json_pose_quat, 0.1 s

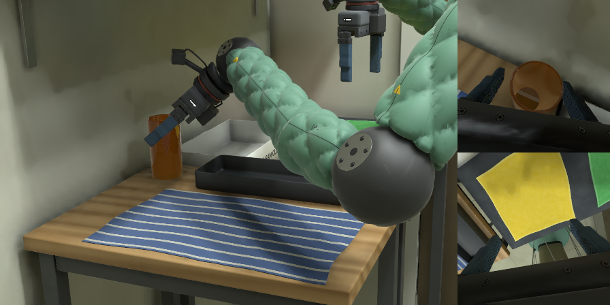R 541 47 1035, 0 0 -100, 0 -100 0, 110. L 794 371 948, 68 36 -64, 47 -88 0, 90. Camera -97 1258 1260, 61 -74 -28, -78 -62 -4
{"right": {"position": [0.541, 0.047, 1.035], "rotation": [0.001, 1.000, 0.000, -0.001], "gripper": 0.110}, "left": {"position": [0.794, 0.371, 0.948], "rotation": [0.102, -0.878, -0.220, -0.412], "gripper": 0.090}}

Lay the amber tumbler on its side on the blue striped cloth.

{"right": {"rotation": [0.000, 1.000, 0.000, -0.001]}, "left": {"position": [0.795, 0.371, 0.927], "rotation": [0.102, -0.878, -0.221, -0.412]}}
